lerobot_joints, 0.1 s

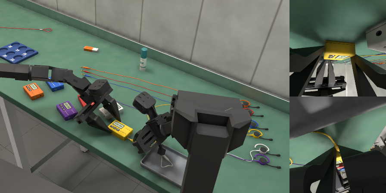R joints 17 10 127 64 40 -110, 389 -246 23, 13 65 -75, -98 22 2, 5. L joints 53 61 39 40 43 -69, 414 -157 22, 3 -77 -64, 98 -11 18, 46. Camera -169 -465 659, 74 27 -62, 41 -91 8
{"right_j1.pos": 17.0, "right_j2.pos": 10.1, "right_j3.pos": 126.8, "right_j4.pos": 64.0, "right_j5.pos": 40.2, "right_j6.pos": -110.2, "right_grip.pos": 8, "left_j1.pos": 53.5, "left_j2.pos": 60.6, "left_j3.pos": 39.5, "left_j4.pos": 39.9, "left_j5.pos": 42.7, "left_j6.pos": -68.6, "left_grip.pos": 70}

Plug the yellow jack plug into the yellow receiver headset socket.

{"right_j1.pos": 17.4, "right_j2.pos": 10.3, "right_j3.pos": 126.4, "right_j4.pos": 63.9, "right_j5.pos": 40.0, "right_j6.pos": -109.5, "right_grip.pos": 0, "left_j1.pos": 53.5, "left_j2.pos": 60.6, "left_j3.pos": 39.5, "left_j4.pos": 39.9, "left_j5.pos": 42.7, "left_j6.pos": -68.6, "left_grip.pos": 55}
